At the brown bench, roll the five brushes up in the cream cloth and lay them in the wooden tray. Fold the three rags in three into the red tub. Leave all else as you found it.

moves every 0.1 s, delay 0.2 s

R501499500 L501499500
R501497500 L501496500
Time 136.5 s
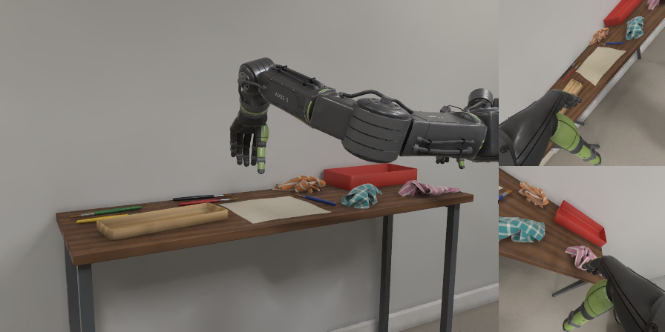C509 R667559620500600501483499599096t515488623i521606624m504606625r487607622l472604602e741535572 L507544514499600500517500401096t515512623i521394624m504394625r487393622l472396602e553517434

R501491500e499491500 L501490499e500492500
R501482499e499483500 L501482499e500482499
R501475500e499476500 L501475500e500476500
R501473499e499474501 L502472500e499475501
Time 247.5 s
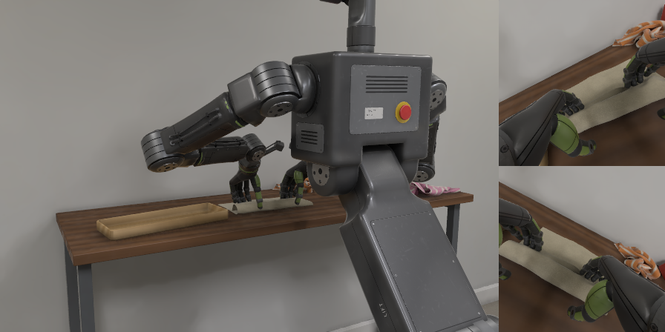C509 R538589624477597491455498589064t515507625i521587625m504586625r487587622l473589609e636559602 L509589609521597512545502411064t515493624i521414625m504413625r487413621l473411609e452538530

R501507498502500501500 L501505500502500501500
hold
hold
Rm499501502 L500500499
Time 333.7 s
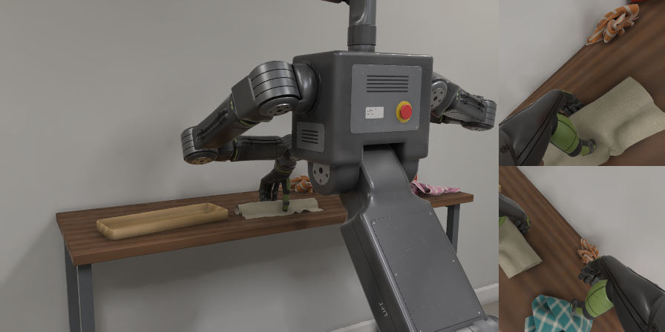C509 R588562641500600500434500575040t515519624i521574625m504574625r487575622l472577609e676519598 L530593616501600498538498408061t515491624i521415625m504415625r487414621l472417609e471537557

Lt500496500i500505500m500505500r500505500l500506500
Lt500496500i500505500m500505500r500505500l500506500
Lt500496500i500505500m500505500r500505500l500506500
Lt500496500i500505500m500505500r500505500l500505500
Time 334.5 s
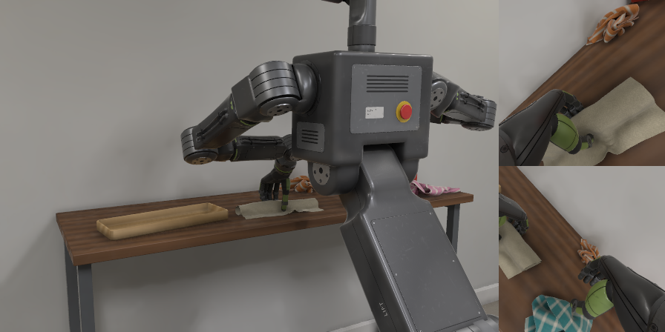C509 R588562641500600500434500575040t515519624i521574625m504574625r487575622l472577609e676519598 L530593616501600498538498408041t515483624i521426626m504427625r487426622l472431609e471537557

Lt500499500i500501500m500501500r500506500l500502500
Lt500492499i500504499m500502499l500498500
Lt501486498i500507498m500505499r501505500
Lt501482497i500509498m500505499
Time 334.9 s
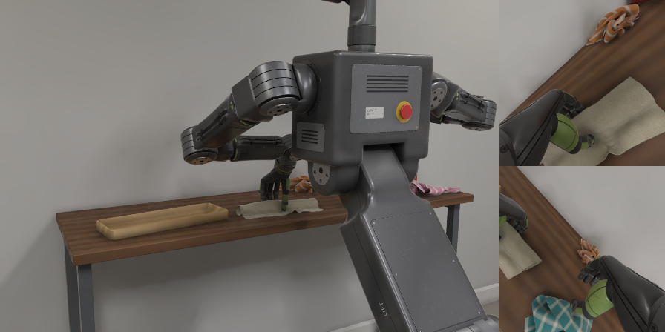C509 R588562641500600500434500575040t515519624i521574625m504574625r487575622l472577609e676519598 L530593616501600498538498408041t515484625i521428626m504428625r487430622l472435609e471537557

hold
R499499499 Lr500504499
Lt501485497r500504499
Lt500489498i500506499m500503500r500504499l501502500
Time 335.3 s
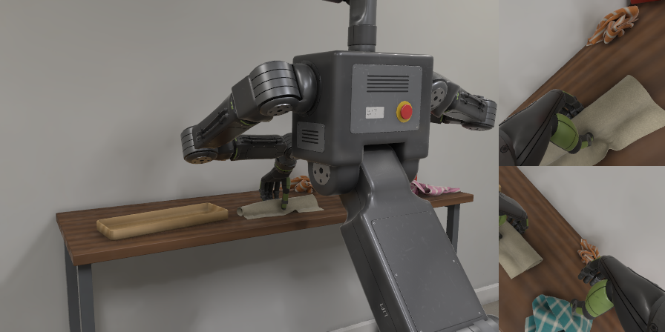C509 R588562641500600500434500575040t515519624i521574625m504574625r487575622l472577609e676519598 L530592615501600498538497408027t516475623i521433625m504432625r488432622l472433609e471536557

Lt500493499i500504500r500504500
Lt500498500i500502500m500501500l500503500
Lt500497500i500502500m500501500r500504500
Lt500495499i500503499r500504499l500502500
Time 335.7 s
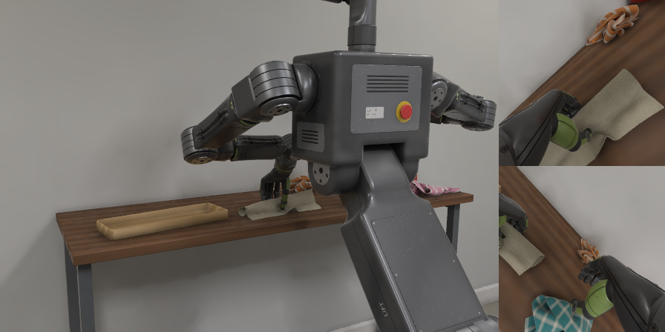C509 R588562641500600500434500575040t515519624i521574625m504574625r487575622l472577609e676520598 L530592616501600498538498408023t516473623i521434625m504434625r487434622l473435609e471537557

Lt500496499
Lt500495499m500501500
Lt500493499i500504500
Lt500492499m500501500
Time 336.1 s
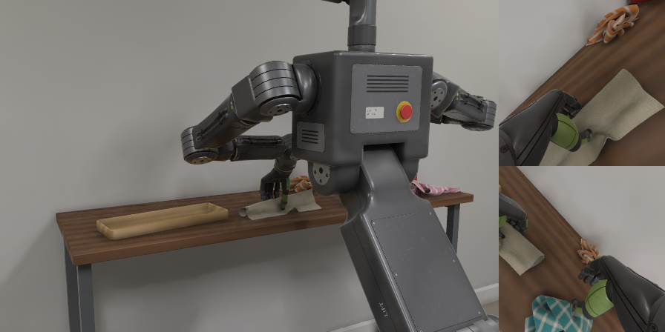C509 R588562641500600500434500575040t515519624i521574625m504574625r487575622l472577609e676520598 L530593616501600498538498408023t516474623i521435625m504435625r487436622l473437609e471537557

Lt500491498i500505499
Lt500489498i500506499m500502500r500504500l500501500
Lt500488497i500507498m500503499l500502500
Lt500487497i500508498
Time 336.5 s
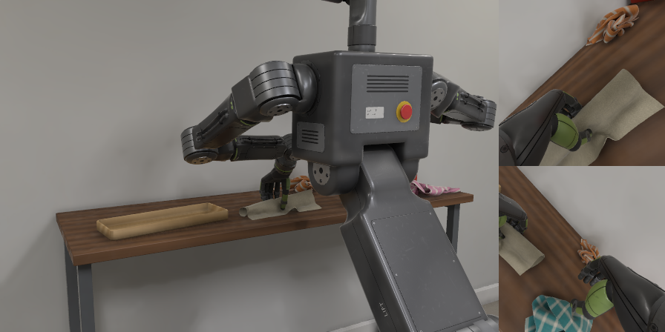C509 R588562641500600500434500575040t515519624i521574625m504574625r487575622l472577609e676520598 L530593616501600498538498408023t516473624i521435625m504436625r487436622l473437609e471537557

Lr501504499
hold
hold
hold
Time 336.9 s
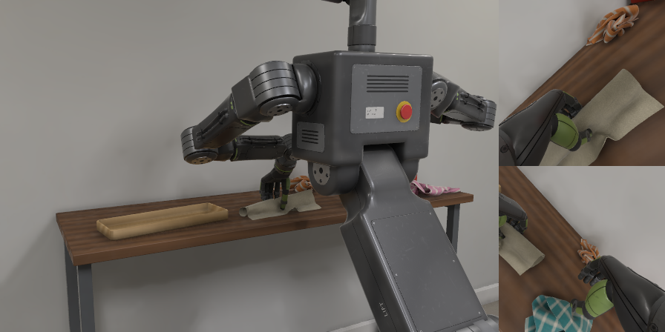C509 R588562641500600500434500575040t515519624i521574625m504574625r487575622l472577609e676520598 L530592616501600498538498408022t516473624i521435625m504436624r487437623l472439609e471537557

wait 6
L500498499
L500496499
L500492499501500500500t500487497
L499488498
L499485498502500500500m500502500r500504499e497492503
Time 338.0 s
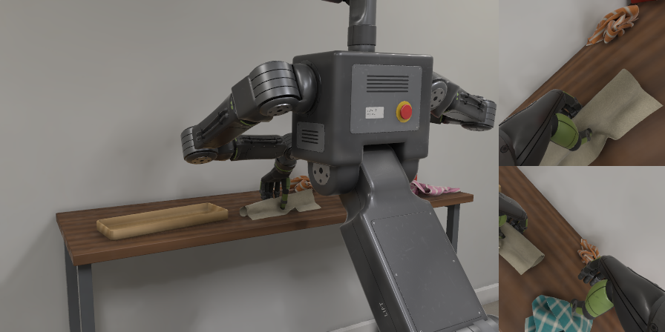C509 R588562641500600500434500575040t515519624i521574625m504574625r487575622l472577609e676520598 L530592616501600498538498408021t516472624i521436625m504437624r487437623l472439609e471536557

L499484499t499494498i500504499r500504499l500501500
L498484498501499501500t499495499
L497485498501499501500t499494499i500504499r500504499
L496486498t500492498i500505499
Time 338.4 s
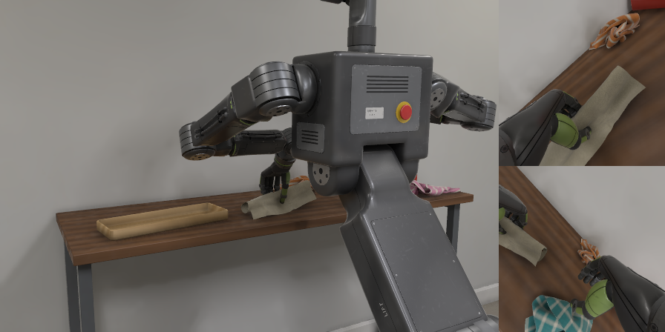C509 R588562641500600500434500575040t515519624i521574625m504574625r487575622l472577609e676520598 L529586615500600500538500408016t516470623i521437625m504438624r487438623l472439609e469533558

L494486498501500500500t500490498i500506499m500502500r501504499l500501500
L493485497502500500500t500488497i500507499
L493486496502499501500
L493487497t500487497i499508498m501503499r500505499l500502500
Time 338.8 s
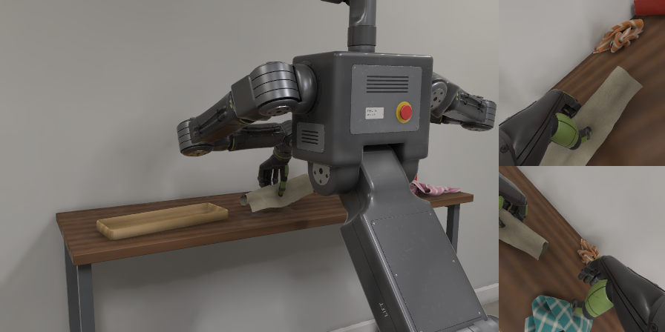C509 R588562641500600500434500575040t515519624i521574625m504574625r487575622l472577609e676520598 L527580615500600501539501408016t517470624i521438625m504439624r487438623l472440609e467531557

L493487497501500500500
L493487497502500500500
L494488497t499486496i500508498l501502500e495491499
L495491498501499501500r501504498
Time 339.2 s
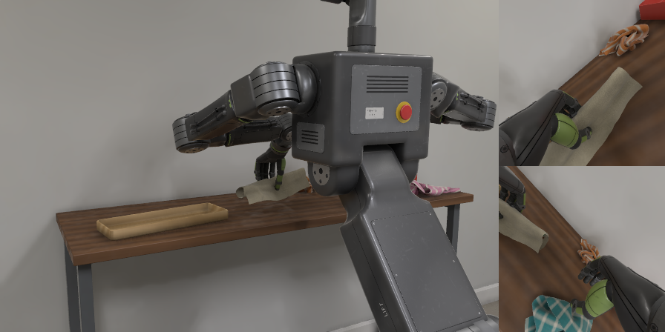C509 R588562641500600500434500575040t515519624i521574625m504574625r487575622l472577609e676520598 L524575614499600504540504408015t517470624i520439625m504441624r487440623l472441609e465529556

L496494498
L498496499
Lr500503499
hold
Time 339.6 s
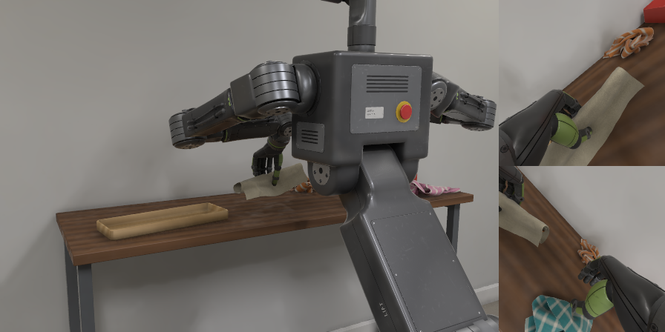C509 R588562641500600500434500575040t515519624i521574625m504574625r487575622l472577609e676519598 L523572614498600505540505409015t517470624i521440625m505441624r488441622l472441610e463526556

L500499498
hold
hold
hold
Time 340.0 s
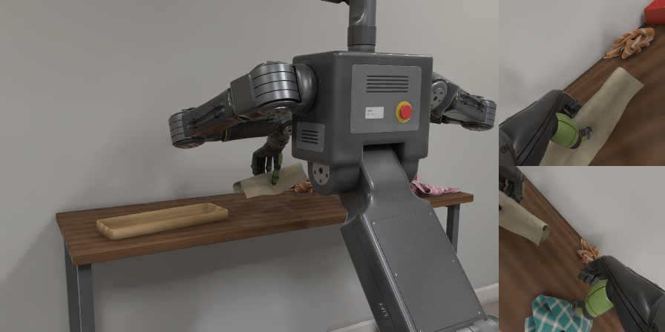C509 R588562641500600500434500575040t515519624i521574625m504574625r487575622l472577609e676519598 L523572614498600505540505409014t517470624i521440625m505441624r487441622l472441610e463526556

hold
hold
hold
hold
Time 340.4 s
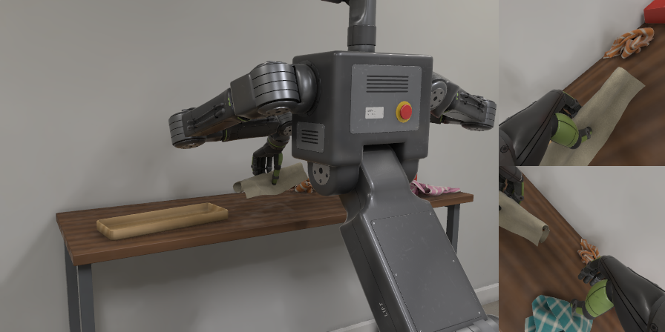C509 R588562641500600500434500575040t515519624i521574625m504574625r487575622l472577609e676519598 L523572614498600505540505409014t517470624i521440625m505441624r487441622l472441610e463527556

hold
hold
hold
hold
hold
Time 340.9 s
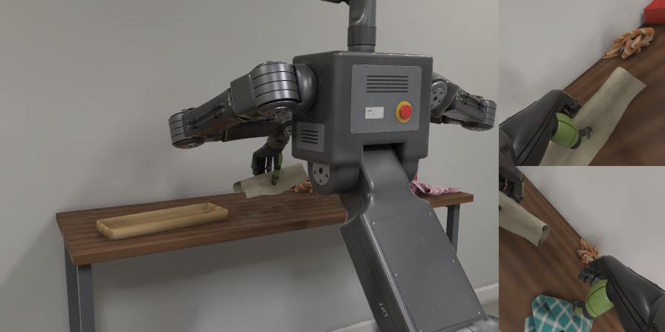C509 R588562641500600500434500575040t515519624i521574625m504574625r487575622l472577609e676519598 L523572614498600505540505409014t517470624i521440625m505441624r487441622l472441610e463527556

hold
hold
hold
hold
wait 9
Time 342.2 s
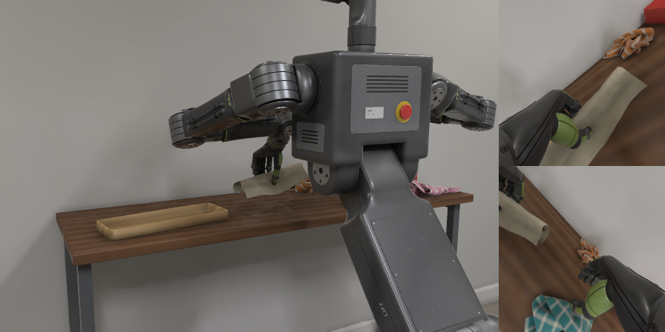C509 R588562641500600500434500575040t515519624i521574625m504574625r487575622l472577609e676519598 L523572614498600505540505409014t517470624i521440625m505441624r487441622l472441610e463527556

hold
hold
Lm500502500
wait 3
Lt499485496i500507498
hold
hold
